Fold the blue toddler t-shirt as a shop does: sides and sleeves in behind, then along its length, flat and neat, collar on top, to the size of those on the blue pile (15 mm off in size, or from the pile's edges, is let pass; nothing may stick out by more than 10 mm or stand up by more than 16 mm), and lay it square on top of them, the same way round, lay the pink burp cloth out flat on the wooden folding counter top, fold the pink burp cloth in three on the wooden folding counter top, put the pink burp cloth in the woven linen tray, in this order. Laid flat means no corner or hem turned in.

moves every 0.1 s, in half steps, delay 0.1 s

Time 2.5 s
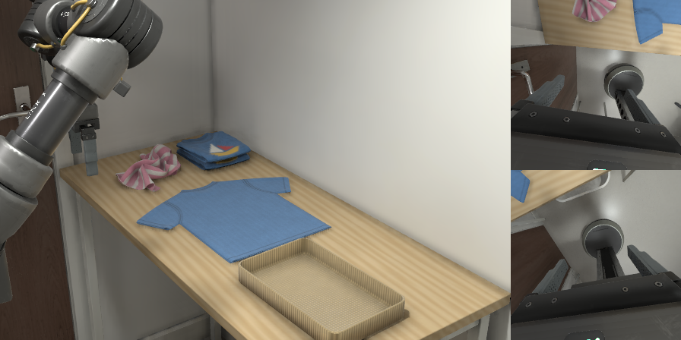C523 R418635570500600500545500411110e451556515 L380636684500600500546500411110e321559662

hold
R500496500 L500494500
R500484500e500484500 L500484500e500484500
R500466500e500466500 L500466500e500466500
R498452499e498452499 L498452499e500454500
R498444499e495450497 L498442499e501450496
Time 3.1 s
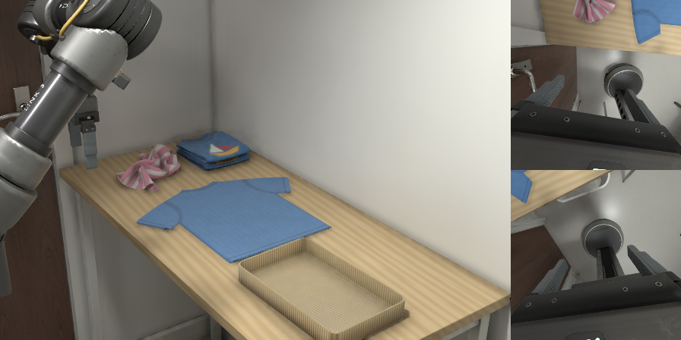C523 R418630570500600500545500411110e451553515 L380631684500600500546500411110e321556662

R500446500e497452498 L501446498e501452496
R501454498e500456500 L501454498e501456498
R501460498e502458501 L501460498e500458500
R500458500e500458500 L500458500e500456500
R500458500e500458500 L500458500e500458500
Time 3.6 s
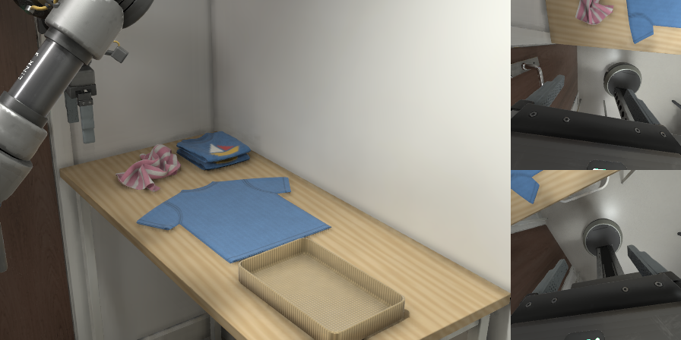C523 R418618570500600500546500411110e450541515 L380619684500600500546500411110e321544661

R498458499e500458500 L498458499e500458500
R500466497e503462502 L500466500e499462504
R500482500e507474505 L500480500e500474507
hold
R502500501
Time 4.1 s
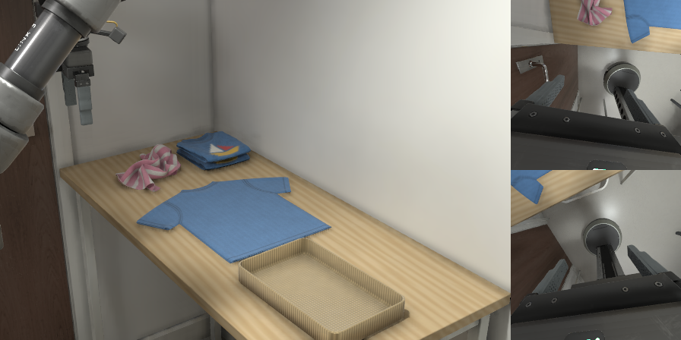C523 R418610569500600500545500411110e451531515 L380611684500600500546500411110e321534662

hold
hold
L500498497
R501502498500502500500
R505510496500506500500
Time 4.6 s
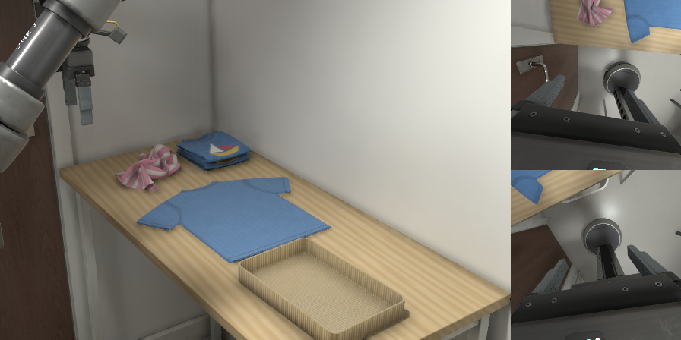C523 R418610569500600500545500411110e451531515 L380611684500600500546500411110e321534662

R510518493500512500494e507502493
R514526488500516500500
R516530484500520500490
R519536484500524500500
R522538483500526500494
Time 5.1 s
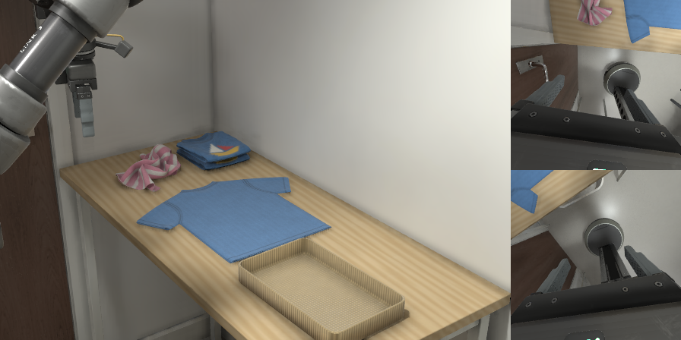C523 R421616567500600500533500406100e454533514 L380611684500600500546500411110e321534662

R523544482500528500500
R524546480500530500494
R525550479500532500500
R528552478500534500494
R529554476500534500500
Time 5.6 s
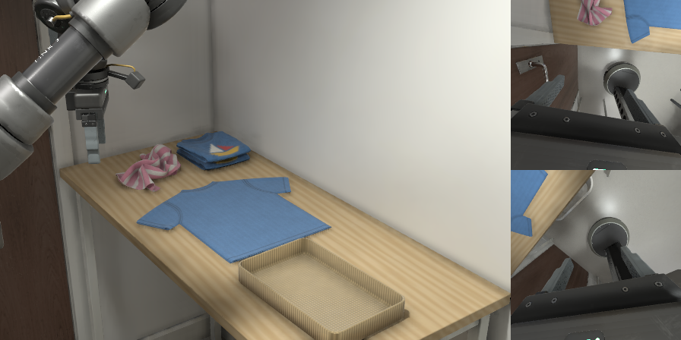C523 R427628562500600500507500400082e462541514 L380611684500600500546500411110e321534662

R529556476500536500493
R530558475500538500500
R530558475500538500494
R531560473500538500500e532542486
R530560475501538498493e528540488
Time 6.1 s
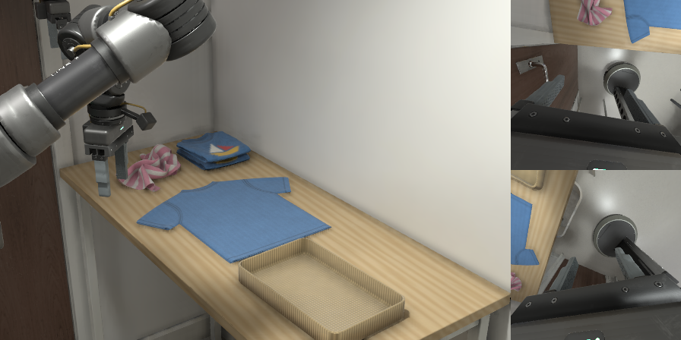C523 R435643556500600500475500403069e472552511 L380611684500600500546500411110e321534662

R530560475501538498500e529544486
R530558475500538500494e528546485
R529556476500536500500
R529556476500536500494
R529556476500536500500
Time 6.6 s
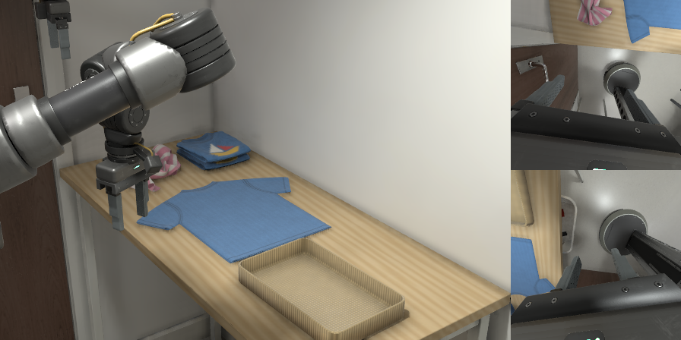C523 R443658550500600500444500417050e479563508 L380611684500600500546500411110e321534662

R528552478500534500494
R525550479500532500500
R524546480501530498496
R523544482501528498500
R522540483500526500496
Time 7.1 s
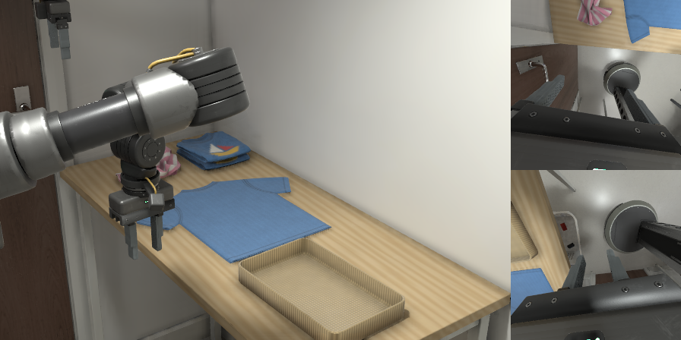C523 R450671545500600500422500437040e485575503 L380611684500600500546500411110e321534662

R519536484500524500500
R518532486500520500500
R514526488500518500500
R510520493500514500500
R503510495
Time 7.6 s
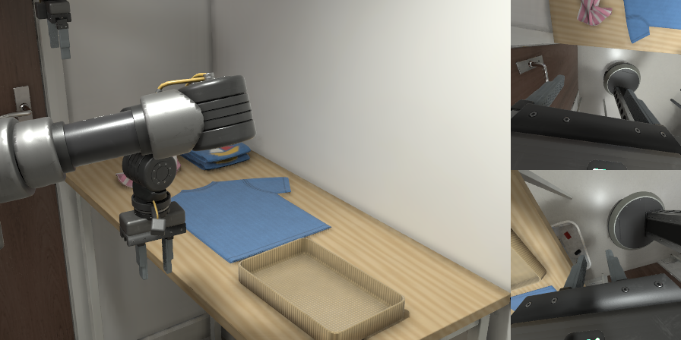C523 R454680541499600500412500453036e488584498 L380611684500600500546500411110e321534662

R501504498500502500497
R500498500501500498497
hold
hold
hold
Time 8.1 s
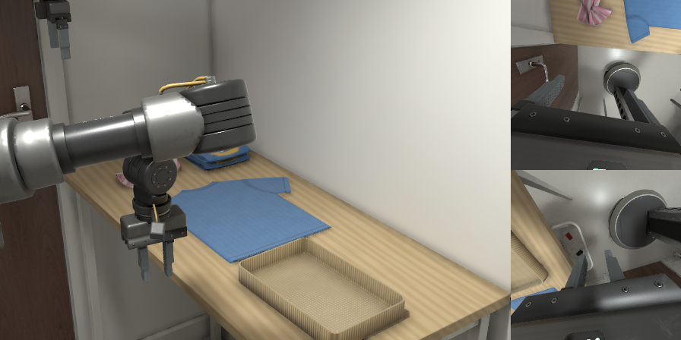C523 R455680541500600501411500454033e488585497 L380611684500600500546500411110e321534662

L500500500
L497502500
L492506504498498499500
L485510507498494496500
L480518511496492495500
L473526510495490494500e464526513
L470534511491488491500e456532513
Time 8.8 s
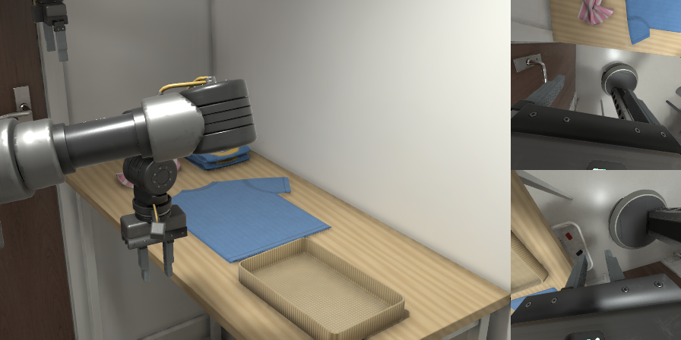C523 R455680541500600501411500454033e488585497 L377614686503600498549497413110e317537664

Re498494506 L469542510490488490500e450544519
L470552508488486489500e447556523
L470562504486486488500e445566525
L475572497484486488500e447576526
L485582487482488487500e452588527
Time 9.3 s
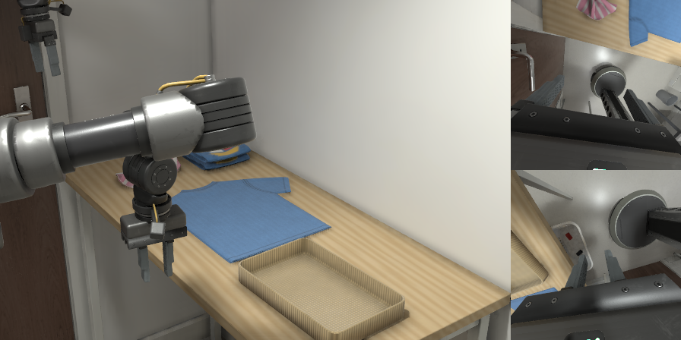C523 R455680541500600501411500454033e488584498 L369627687513598489558483420110e304550669

L497588476480490486500
L511594464478492487500
L527600448475494487500e481618533
L543598435475500487500e500626534
L559594420476504485500e515630530
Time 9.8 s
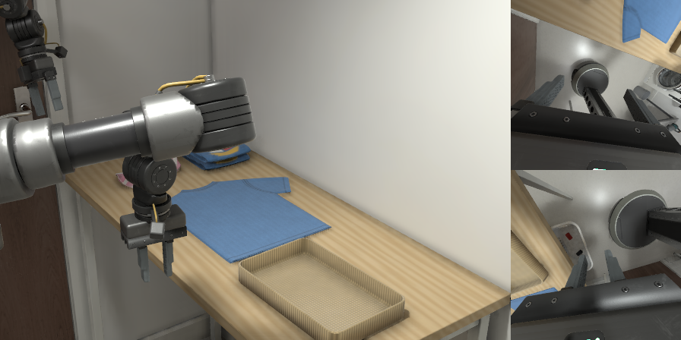C523 R455680541500600501411500454033e488584497 L371651678526592471561461431110e295576676

L575588404476508485500
L589576389475514487500e558622526
L595562376476520488500e579612524
L602546364479524488500e603602521
L598534354484528488500e614586515
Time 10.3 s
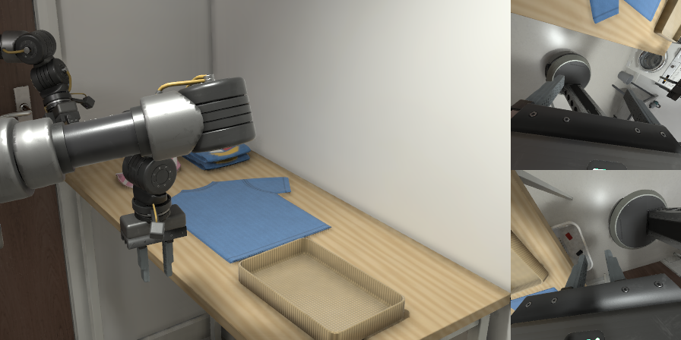C523 R455680541500600501411500454033e488584498 L393671651531580449547440435110e307608684

L590520348488532489500e629570508
L580508346493536490500e641550502
L568500345497538490500e651528494
L553496349504540491500e660508486
L535492361509540491500e657490476
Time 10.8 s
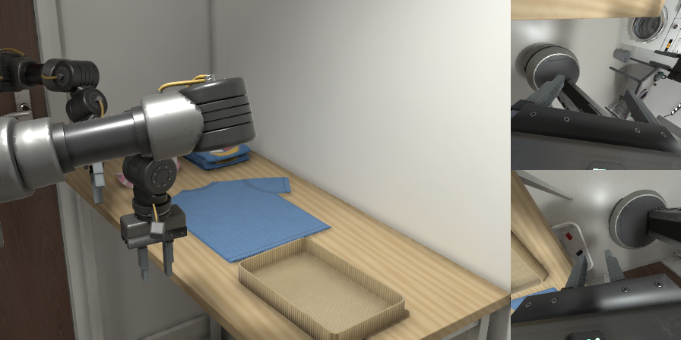C523 R455680541500600501411500454033e488584498 L414675612519573435520432429110e341624686

L519492373513540492500e654472467
L504496390517540493500e647454459
L494502408522538493500e642438449
L488506428525536493500e629426442
L481510447527534492500e613422438
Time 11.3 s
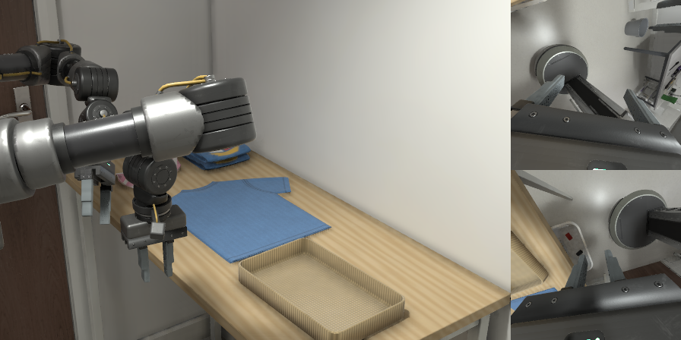C523 R455680541500600501411500454033e488584498 L417674583502582443489443418110e380616677

L480514466529532494500e603420431
L480516483531528495500e589416430
L483518500533526494500e578418425
L486514512532522493500e561424428
L488512521532520493500e551428431
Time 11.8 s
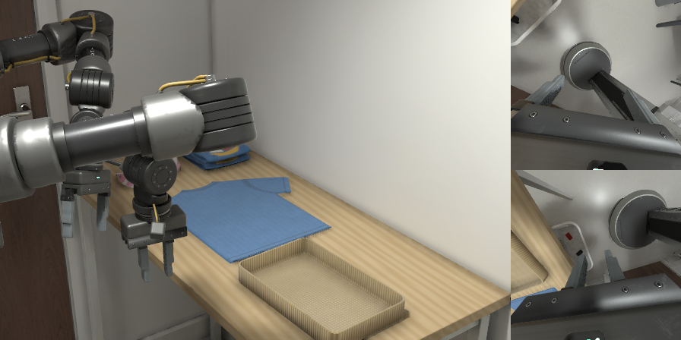C523 R455680541500600501411500454033e488584498 L412679578495595468464468412110e405595660

L492508529529516494500e540428433
L492508531526514494500e531436439
L497506532523512495500e524444441
L499502529521510495500e519456449
R500500500 L501500526518506496500e515464462
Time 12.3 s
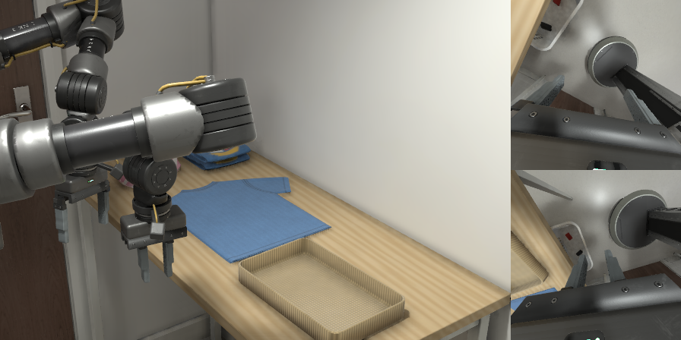C523 R455680541500600501411500454033e488585498 L411681585498600491452491413110e415579643

L499500522512504496500e508474471
L501498516508504499500e505480476
L500498510
L499500504503500500500
hold
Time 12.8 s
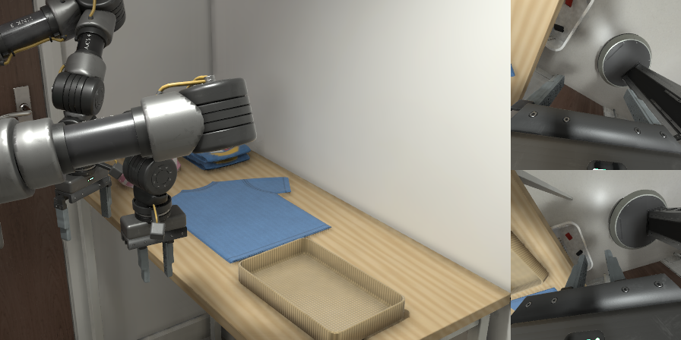C523 R455680541500600501411500454033e488584498 L411680589500600500449499414110e417572636

hold
hold
B500500505
B500500516
B500500531
R498500503 B500500545
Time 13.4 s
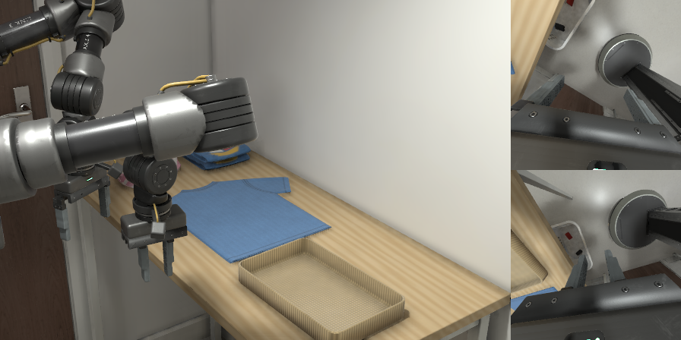C523 R455681542500600501412500453033e488585500 L410681590500600500451500413110e416572637

B500500556
L498500503 B500500566
R499498502 B500500572
R499498502 B500500574
B500500575
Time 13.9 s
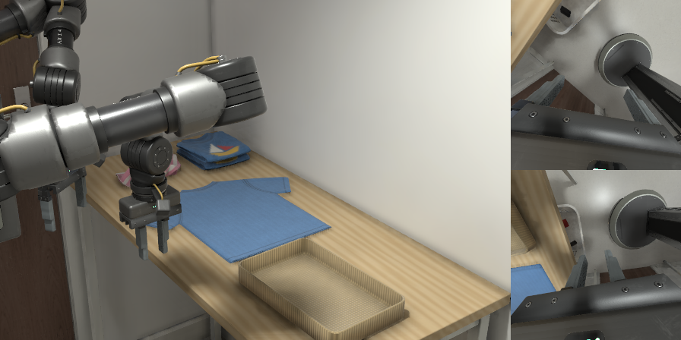C523 R449681564500600501424500435033e491585530 L395681602500600500470500405110e391572649

B500500573
B500500566
B500500556
B500500546
B500500533
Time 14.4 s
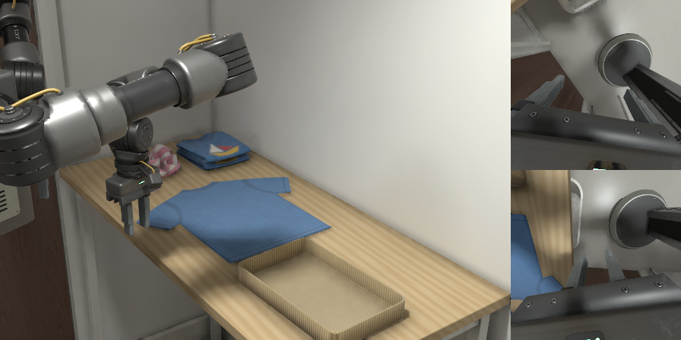C523 R437680588500600500442500418033e486584565 L375681610500600500495500400110e360572655

B500500518
R502500497 B503500505
L504500498 B512500500
B524500499
B536500499
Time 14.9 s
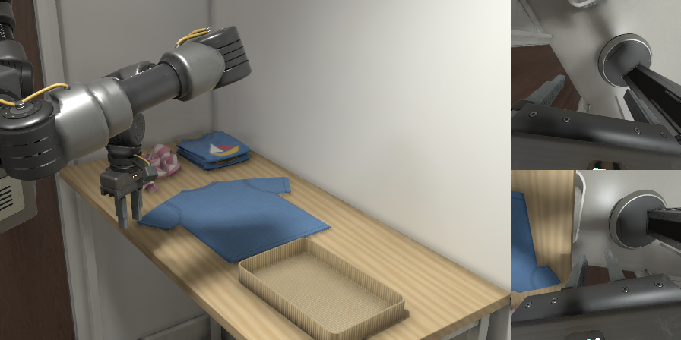C523 R434680594500600501448501415033e485584575 L371680613500600500501500400110e353572657

R503504510497500500500 B547500499
R503504507 B556500499
L500500503 B562500499
B564500499
B565500500
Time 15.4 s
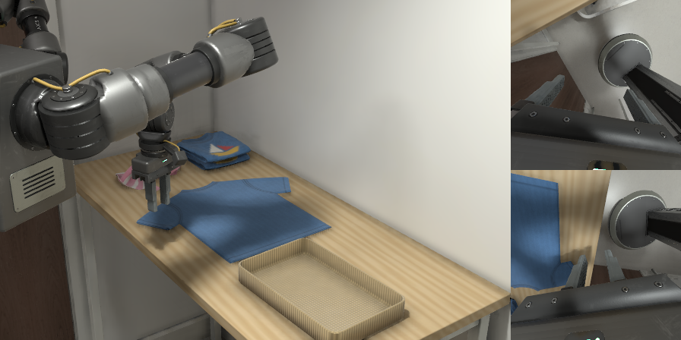C523 R448681616500600500447500415033e498585596 L385681635500600500501500400110e367572679

B562500500
B556500500
B549500500
B539500500
B527500500
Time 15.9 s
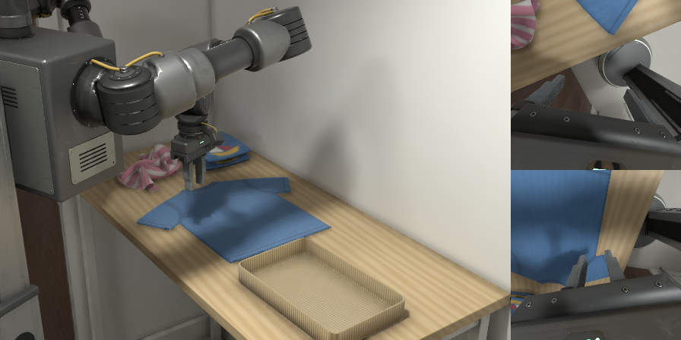C523 R464681643500600500447499415033e515585623 L402681662500600500501500400110e383572705

B514500500
B504500495
B500500482
B499500466
R504500498 L504500498500502500500 B500500450
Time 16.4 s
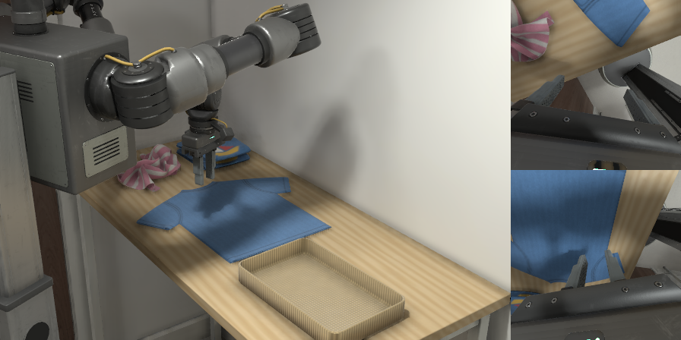C523 R469680648500600500446500416033e520585627 L407681668500600500499500400110e389572711

B500500439
L506500499 B500500431
B500500431
B500500434
B500500444
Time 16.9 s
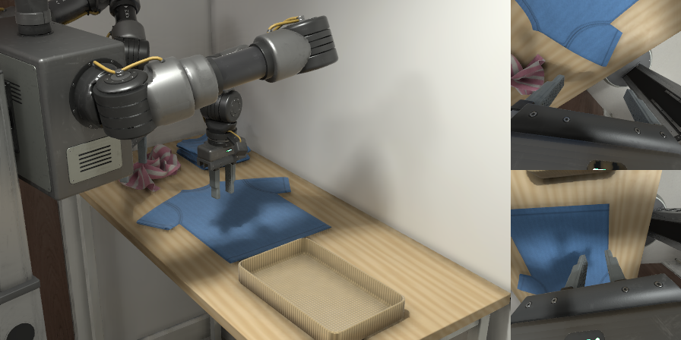C523 R482681627500600500428500430033e526584596 L426681661500600500476500403110e417572707

B500500456
L498500503 B500500472
B500500488
R498500503 L496500502
hold
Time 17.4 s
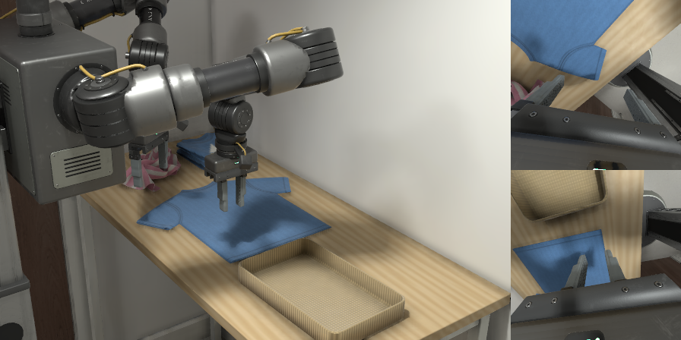C523 R486681613500600500419500441033e526584576 L436680654500600500463500407110e434572702

hold
hold
hold
hold
hold
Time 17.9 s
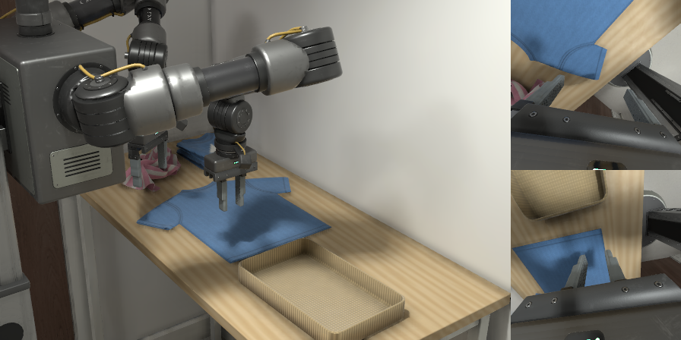C523 R486681614500600500420500441033e526585577 L435681654500600500463500407110e434572702

R500502500 L499502502500500500480
R500512500 L500512500
R501526498 L500526500500500500464
R502538497 L500540500
R505548496 L502548501500500500473
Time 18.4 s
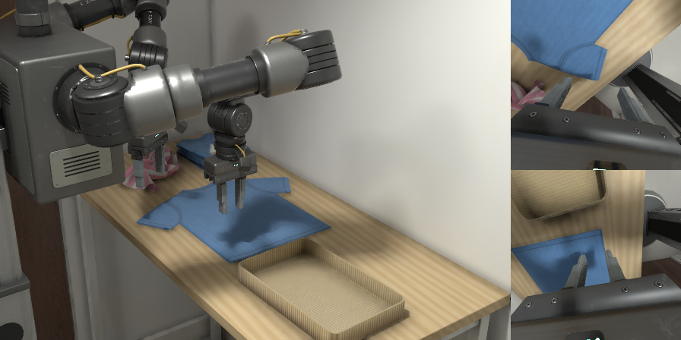C523 R486683614500600500420500441033e526587577 L435683654500600500463500407077e435575702

R503556495 L500556503
R503562495500502500500 L499560502500500500478
R503564495 L500562500
R505562496 L500562500e497582515
R505558496 L500560500
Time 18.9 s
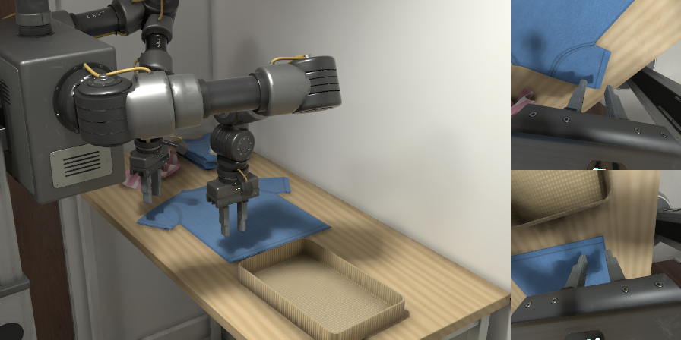C523 R487698613500600500419499441033e527599577 L435697655499600500463500407034e437590703

R503554495 L499556502
R502544497 L500544503e490558507
R501532498 L499532502e485554511
R501518498 L500518500e489534509
L500506500
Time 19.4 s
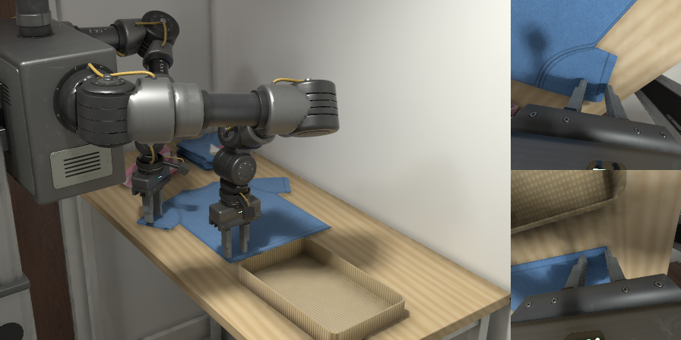C523 R488710612500600500419500441033e526610576 L435710655499600500463500407034e435607706

hold
hold
hold
R500502500 L500502500
R500504500 L500504500
R500504500 L498506499
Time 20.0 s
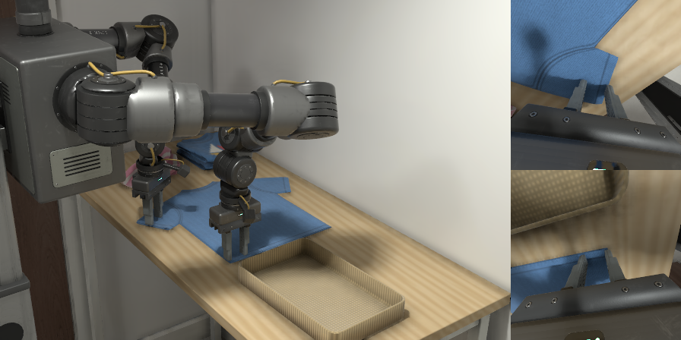C523 R488711612500600500419500441033e526610576 L435711655500600500463500407034e434609707

R500504500 L500504500
R498506499 L500504500
L500504500
R499502502
hold
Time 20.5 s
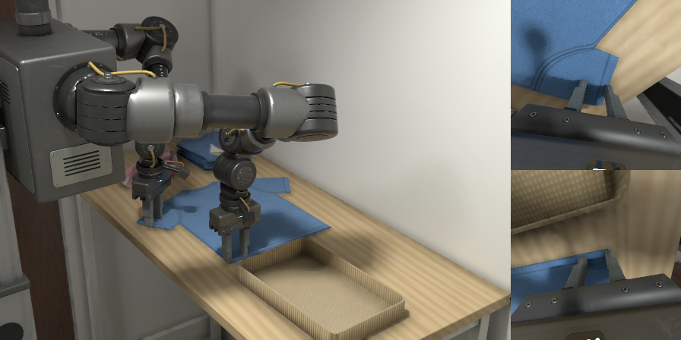C523 R488712612500600500419500441033e526611576 L435712655500600500463500407034e434610707

R500502500
hold
hold
hold
R500504500 L500504500
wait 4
R500504500500502500496 L499504502500500500495
hold
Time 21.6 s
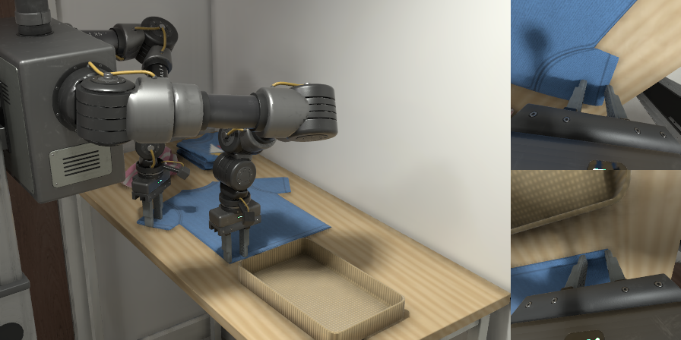C523 R488712612500600500419500441033e526612576 L435712655500600500463500407034e434610707

R498506499
hold
R498504499
L499506502
hold
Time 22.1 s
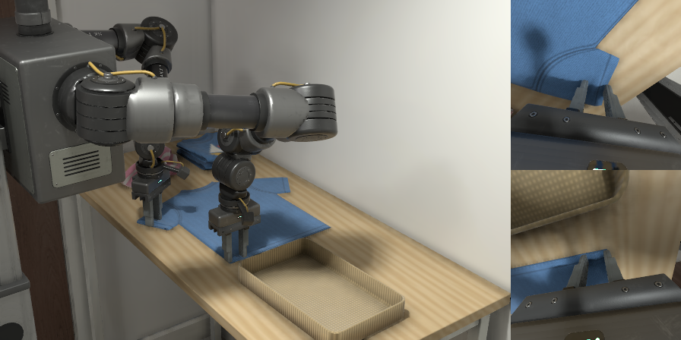C523 R488712612501600500419501442029e526612576 L435712655500600500463500407029e434610707

L499504502
R500504500499498502495 L499504502500500500495
L498504503
hold
hold
R498506499500500500496 L499506502500500500496
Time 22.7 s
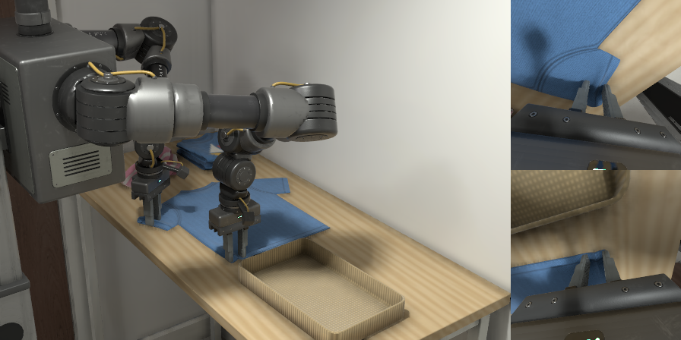C523 R488712612500600500419500441024e526612576 L435712655500600500463500407024e433610707

L498506503
R498504499 L498504503
L498504503502500501500
R498504499499500502495 L498504503502500501496
hold
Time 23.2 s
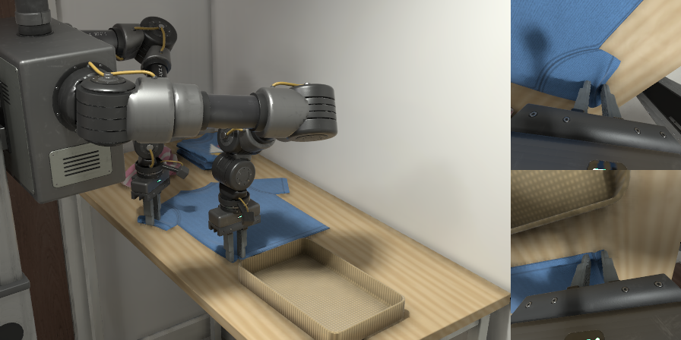C523 R488712612501600500419501441016e526612576 L435712655500600500463500407017e433610708

hold
L499506502
R498506499499500502496 L498506503500500500495
hold
L498504503
R498504499
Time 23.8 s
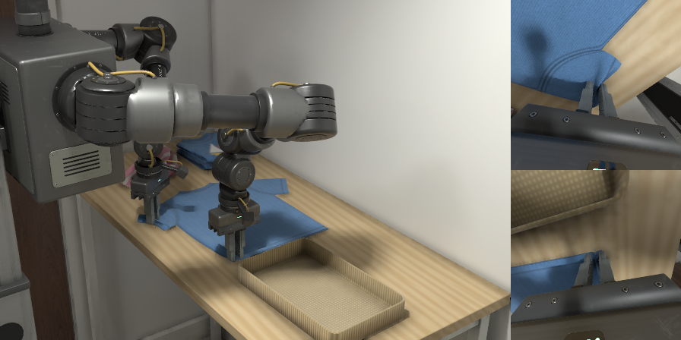C523 R488712612500600500419500441012e526612576 L434712656501600500463500407012e433610708

R498504499500500500496 L498506503502500501497
hold
L498504503
hold
R500506500499500502497 L498506503500500500497
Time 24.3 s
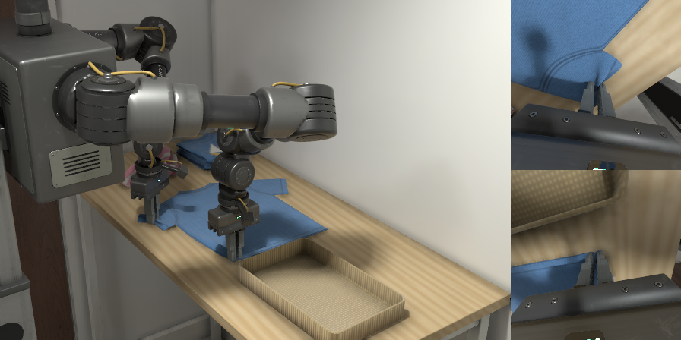C523 R488712612501600500419501441007e526612577 L434712656500600500463500407008e433610708

hold
R500504497 L498504503
R500504497500500500503
R500504500500500500495
R500506500 L498506503502500501490
